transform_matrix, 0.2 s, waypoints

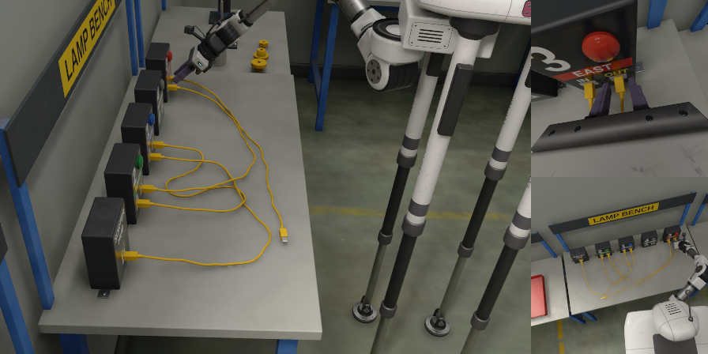R 871 -251 51, 71 11 -69, 15 -99 0, 32. Base. Camera 406 1341 899, 8 -80 -60, -99 -14 6
matrix: 0.686 0.152 0.712 0.871 0.105 -0.988 0.109 -0.251 0.720 0.000 -0.694 0.051; gripper: 0.032
base: 0.000 0.000 0.000

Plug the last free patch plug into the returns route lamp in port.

matrix: 0.683 0.177 0.709 0.859 0.123 -0.984 0.128 -0.244 0.720 0.000 -0.694 0.061; gripper: 0.035
